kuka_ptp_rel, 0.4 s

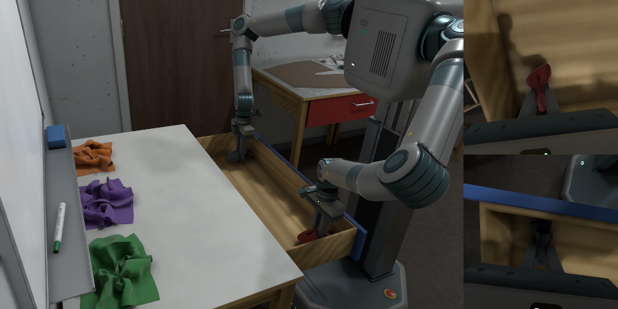R joints 61 66 -122 114 -135 47 -110, 339 -410 673, 0 0 -100, -1 100 0, 20. L joints 63 31 -125 118 41 -64 108, 337 149 672, 0 0 -100, 1 -100 0, 18. Torso joints 777. Base. Camera 998 811 1469, -39 -78 -49, -90 42 5

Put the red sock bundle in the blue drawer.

R: PTP_REL {A1 0.01, A2 -0.01, A3 0.01, A4 0.00, A5 0.10, A6 -0.04, A7 -0.04}
R: GRIP(39.7)
L: PTP_REL {A1 0.13, A2 0.03, A3 0.03, A4 -0.02, A5 0.24, A6 0.03, A7 -0.16}
L: GRIP(39.4)
